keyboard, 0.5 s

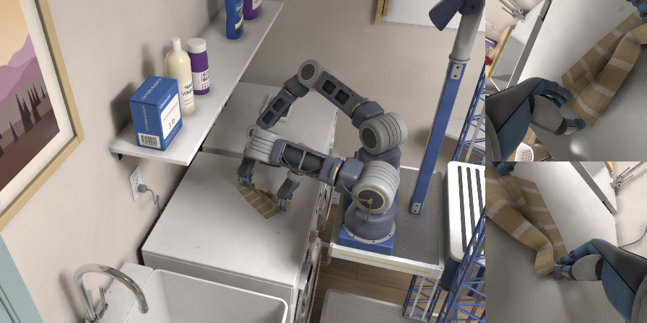R 7 1351 1493, 10 99 12, -58 15 -80, 0, tips 13 38 105, 19 48 107, 4 50 103, -11 43 102. L 148 1344 1368, 10 99 12, 69 -16 71, 42, tips 13 -12 104, 18 -67 105, 3 -67 105, -11 -67 102. Camera 1377, -1 64 77, 100 1 0

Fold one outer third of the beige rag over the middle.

L> d4 w4
